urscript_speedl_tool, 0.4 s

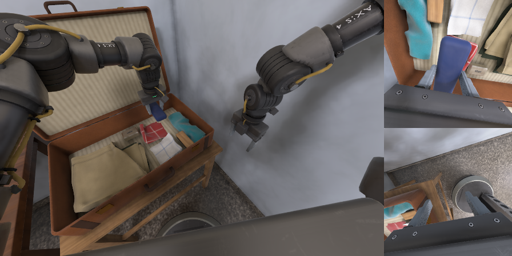R 192 416 298, -1 100 -1, 56 0 -83, 81. L -182 419 491, -10 98 14, -83 0 -56, 54. Base. Head -9 49. Camera 602, 0 75 66, 100 0 0

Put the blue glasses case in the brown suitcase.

speedl(in_tool([0.000, 0.000, 0.000, 0.00, 0.00, 0.00]), a=5) # right
rq_move(68) # right
speedl(in_tool([-0.011, -0.066, 0.118, -0.02, 0.00, -0.12]), a=5) # left
rq_move(153) # left
set_base([0.000, 0.000, 0.000])
set_head([0.00, 0.00])
